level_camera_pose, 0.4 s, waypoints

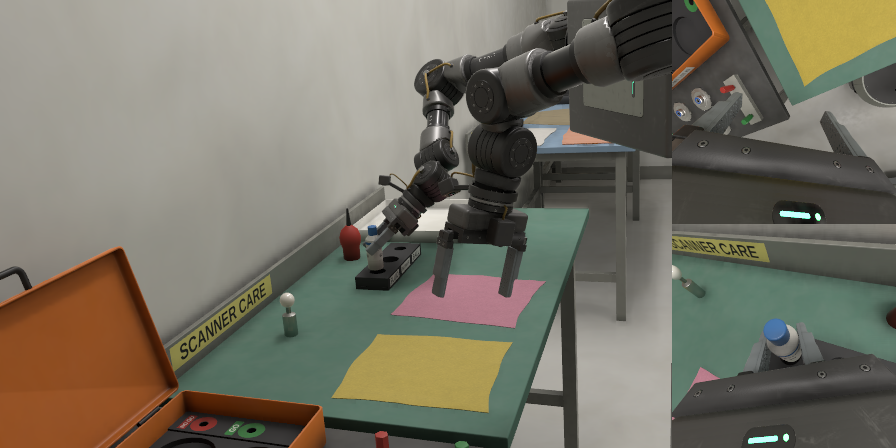R 25 533 1715, -76 64 -9, -12 0 99, 35. L 161 414 1077, -26 97 -5, 87 25 42, 110. Base. Camera 625, -3 27 96, 99 10 0
R506633679424564491488500599035 L540603519474597495587525542110 B500500500

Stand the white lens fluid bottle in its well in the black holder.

R507635678423563490488500599000
